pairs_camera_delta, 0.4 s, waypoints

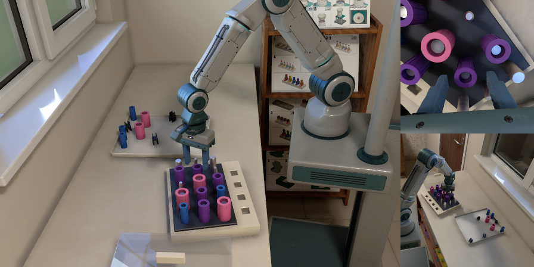R -11 90 1225, 4 85 53, -87 -23 44, 52. Base. Camera 841, -5 -85 -53

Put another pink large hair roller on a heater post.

position x=-51 y=-61 z=+45 rotation rx=+0.2 ry=+5.8 rz=+3.2 | base forward=+0 left=+0 turn_left=+0.0
